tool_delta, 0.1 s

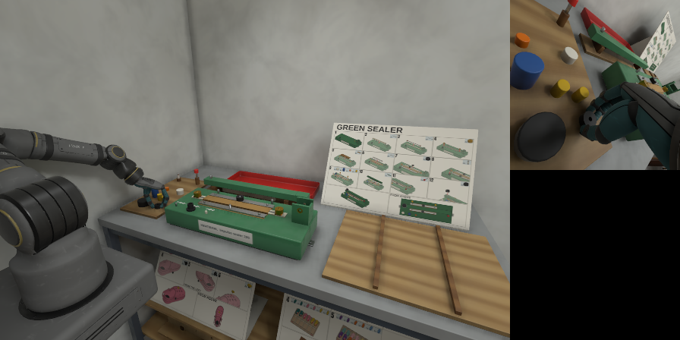R -354 415 806, 0 100 0, 97 0 23, 17, tips 13 24 104, 20 55 105, 5 53 105. Base. Camera 437, -1 34 94, 100 3 0

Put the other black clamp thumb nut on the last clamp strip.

R500501466501501499484t501509498i499495499m500495499 B500500500
